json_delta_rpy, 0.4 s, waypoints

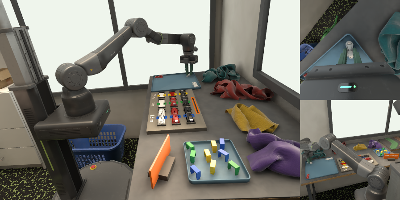R 661 450 23, 0 0 -100, 82 -57 1, 18. Base. Camera 510 -841 433, -10 90 -41, 99 6 -11

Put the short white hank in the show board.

{"arm": {"position": {"x": 0.0, "y": -1.4, "z": 10.6}, "rotation": {"roll": 0.0, "pitch": 0.1, "yaw": 0.2}, "grip": 0.00}, "base": {"forward": -0.1, "left": 0.0, "turn_left": 0.0}}
